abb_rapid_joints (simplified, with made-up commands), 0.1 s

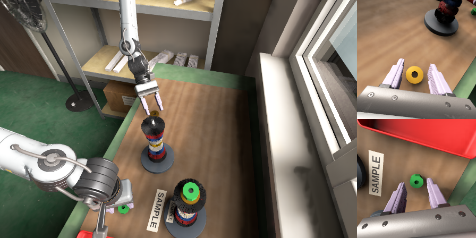R joints -11 4 -10 79 -5 -67 -111, 320 -200 55, 0 0 -100, -80 -60 0, 45. L joints -7 40 -73 73 24 9 -147, 229 185 43, 58 -50 -64, -65 -76 0, 53. Torso joints 725. Base. Camera 516 -263 615, -23 60 -77, 92 38 2
T_ROB_R: MoveAbsJ [-11.2,3.8,-10.4,79.3,-5.1,-67.5,-110.9], v10, fine, tool0;
T_ROB_R: g_MoveTo 44.9;
T_ROB_L: MoveAbsJ [-6.7,39.5,-73.0,72.9,24.2,8.5,-147.3], v10, fine, tool0;
T_ROB_L: g_MoveTo 52.7;
Set_torso [724.8];
Set_base [0.0,0.0,0.0];

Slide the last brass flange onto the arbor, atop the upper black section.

T_ROB_L: MoveAbsJ [-6.5,37.2,-72.8,68.8,24.4,10.2,-146.8], v200, fine, tool0;
T_ROB_L: g_MoveTo 29.7;
Set_base [0.0,0.1,0.0];
